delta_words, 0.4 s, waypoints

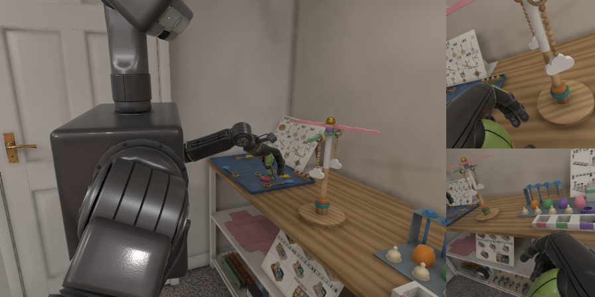R 151 394 321, -36 59 72, 86 -9 51, 47, tips 15 4 125, 16 89 126, 6 43 74, -10 40 66, -21 39 60. L 198 381 1020, 29 96 -3, -64 18 -75, 31, tips 15 -24 124, 23 -69 125, 6 -70 125, -10 -40 66, -22 -39 60. Base. Camera 1383, 0 27 96, 100 0 0

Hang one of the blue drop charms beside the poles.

R right 2 away 5 tipnear 1 close 1t500500500m500500500r500500499l500500500 L right 2 down 4 away 5 tipaway 0 open 1t500501500i500499500m500501500r500500500l500500500 B544569568
